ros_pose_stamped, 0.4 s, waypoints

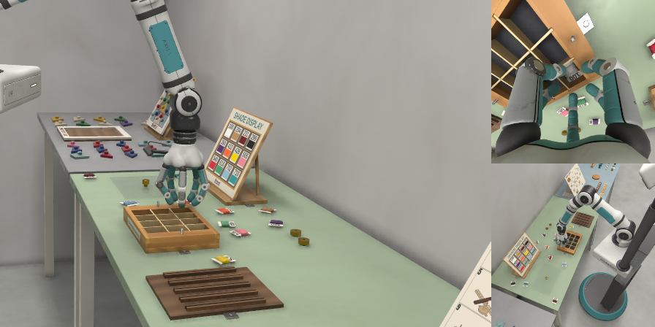R 540 146 924, 1 0 -100, 94 33 1, 48, tips 0 -31 146, 33 -11 147, 19 26 146, -19 26 146, -31 -10 146. Base. Camera 628 -1532 1394, 4 98 -21, 100 -3 6
pose: {position: {x: 0.5396, y: 0.1461, z: 0.9243}, orientation: {x: 0.577, y: 0.816, z: 0.002, w: 0.002}}
gripper: {position: 0.0476}
thumb: {thumb_x: 0.0000, thumb_y: -0.0311, thumb_z: 0.1456}
index: {index_x: 0.0334, index_y: -0.0112, index_z: 0.1470}
middle: {middle_x: 0.0186, middle_y: 0.0261, middle_z: 0.1461}
ring: {ring_x: -0.0190, ring_y: 0.0262, ring_z: 0.1463}
little: {little_x: -0.0307, little_y: -0.0101, little_z: 0.1463}
base: {forward: 0.0000, left: 0.0000, turn_left: 0.000}

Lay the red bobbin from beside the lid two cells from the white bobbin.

pose: {position: {x: 0.4585, y: 0.2523, z: 0.9362}, orientation: {x: 0.700, y: 0.714, z: 0.002, w: 0.000}}
gripper: {position: 0.0521}
thumb: {thumb_x: 0.0000, thumb_y: -0.0343, thumb_z: 0.1468}
index: {index_x: 0.0325, index_y: -0.0105, index_z: 0.1471}
middle: {middle_x: 0.0206, middle_y: 0.0280, middle_z: 0.1461}
ring: {ring_x: -0.0199, ring_y: 0.0271, ring_z: 0.1467}
little: {little_x: -0.0331, little_y: -0.0106, little_z: 0.1463}
